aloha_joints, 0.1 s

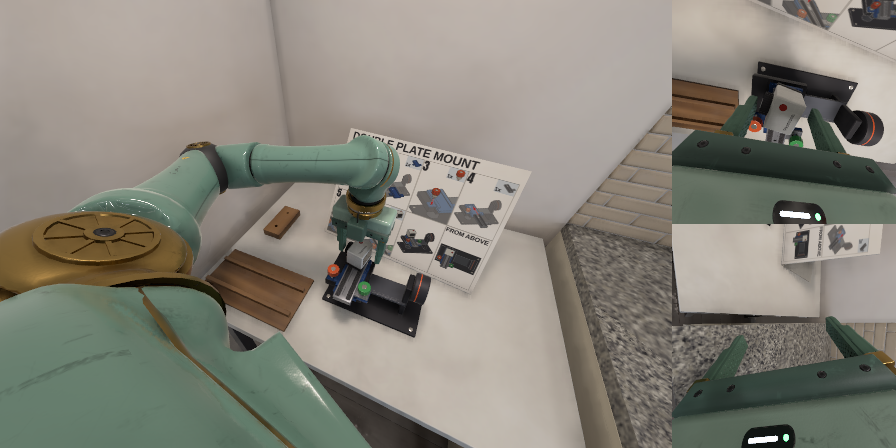R joints 49 71 -38 122 -106 65 -111, 470 -230 228, 42 61 -67, 53 43 73, 110. L joints 66 60 -62 123 120 -122 -59, 392 271 129, 0 0 -100, 35 -94 0, 71. Torso joints 351. Base. Head 46 44. Camera 118 59 541, 50 52 -70, 72 -69 0
[1.145, 1.052, -1.088, 2.150, 2.096, -2.129, -1.028, 0.65, 0.856, 1.239, -0.665, 2.130, -1.844, 1.133, -1.932, 1.00, 0.351, 0.000, 0.000, 0.000, 0.808, 0.770]

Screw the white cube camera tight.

[1.208, 1.070, -1.164, 2.151, 2.081, -2.068, -0.543, 0.65, 0.856, 1.239, -0.665, 2.130, -1.844, 1.133, -1.932, 1.00, 0.351, 0.000, 0.000, 0.000, 0.807, 0.769]
